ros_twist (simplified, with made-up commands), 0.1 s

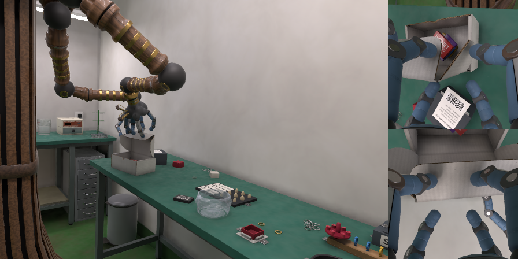R 514 191 1050, 42 31 -85, 28 85 44, 74, tips 0 -47 179, 50 -1 180, 0 47 179, -47 0 179. L 484 327 1000, -27 -51 -81, -87 49 -2, 75, tips 0 47 179, 48 1 179, 0 -47 179, -47 0 179. Base. Camera -51 -1320 1270, 51 85 -12, 86 -51 6

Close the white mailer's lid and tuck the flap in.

right_twist: {linear: {x: 0.059, y: -0.085, z: -0.027}, angular: {x: -0.03, y: 1.02, z: 0.21}}
right_gripper: {position: 0.074}
right_thumb: {thumb_x: 0.000, thumb_y: 0.000, thumb_z: 0.000}
right_index: {index_x: 0.000, index_y: 0.000, index_z: 0.000}
right_middle: {middle_x: 0.000, middle_y: 0.000, middle_z: 0.000}
right_ring: {ring_x: 0.000, ring_y: 0.000, ring_z: 0.000}
left_twist: {linear: {x: 0.000, y: 0.000, z: 0.000}, angular: {x: 0.00, y: 0.00, z: 0.00}}
left_gripper: {position: 0.075}
left_thumb: {thumb_x: 0.000, thumb_y: 0.000, thumb_z: 0.000}
left_index: {index_x: 0.000, index_y: 0.000, index_z: 0.000}
left_middle: {middle_x: 0.000, middle_y: 0.000, middle_z: 0.000}
left_ring: {ring_x: 0.000, ring_y: 0.000, ring_z: 0.000}
cmd_vel: {linear: {x: 0.000, y: 0.000}, angular: {z: 0.00}}
